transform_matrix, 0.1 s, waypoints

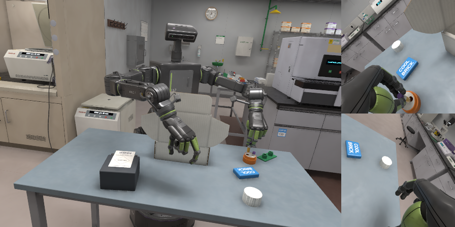R 644 -315 982, 0 0 -100, 88 48 0, 68, tips 15 5 124, 24 89 125, 6 88 125, -10 40 66, -22 39 60. L 604 72 945, 0 -1 -100, -82 57 0, 4, tips 15 -36 125, 24 -54 126, 6 -56 126, -10 -42 57, -22 -41 51. Base. Camera 1178 -683 1342, -82 48 -31, 48 87 7
right matrix: -0.477 0.879 -0.002 0.644 0.879 0.477 -0.003 -0.315 -0.002 -0.003 -1.000 0.982; gripper: 0.068; thumb: 0.015 0.005 0.124; index: 0.024 0.089 0.125; middle: 0.006 0.088 0.125; ring: -0.010 0.040 0.066; little: -0.022 0.039 0.060
left matrix: -0.575 -0.818 -0.001 0.604 -0.818 0.575 -0.008 0.072 0.007 -0.003 -1.000 0.945; gripper: 0.004; thumb: 0.015 -0.036 0.125; index: 0.024 -0.054 0.126; middle: 0.006 -0.056 0.126; ring: -0.010 -0.042 0.057; little: -0.022 -0.041 0.051
base: 0.000 0.000 0.000

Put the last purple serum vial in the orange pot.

right gripper: 0.069; middle: 0.006 0.089 0.125; little: -0.021 0.039 0.060
left matrix: -0.574 -0.819 -0.001 0.604 -0.819 0.574 -0.008 0.073 0.007 -0.004 -1.000 0.945; gripper: 0.000; thumb: 0.016 -0.044 0.122; index: 0.023 -0.049 0.124; middle: 0.006 -0.051 0.124; ring: -0.010 -0.041 0.058; little: -0.021 -0.041 0.051
base: 0.000 0.001 0.000
